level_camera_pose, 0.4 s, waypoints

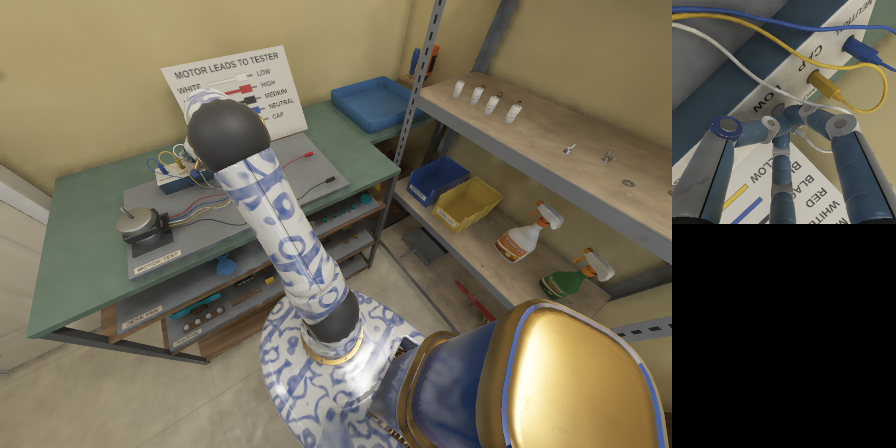R -454 469 604, -63 69 36, -60 -73 34, 0, tips 0 -1 139, 10 3 145, -10 2 145. Camera 552, 0 81 59, 100 0 0
R386617401437569536440427534000t500500500i500500500m500500500

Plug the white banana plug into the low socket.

R386617401437569536440427534027t500480508i510510502m490510502
